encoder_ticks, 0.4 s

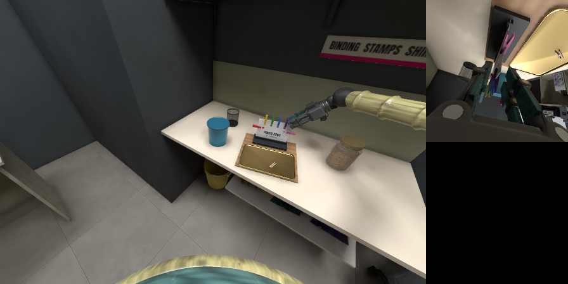R joints 114 56 57 79 148 59 109, 872 -372 179, 19 67 -72, -96 28 0, 28. Torso joints 636. Camera 135 5 622, 77 6 -64, 8 -100 0
3345,2690,2692,2952,3728,2723,3284,28,636

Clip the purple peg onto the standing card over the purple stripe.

3359,2689,2692,2951,3728,2734,3293,28,636
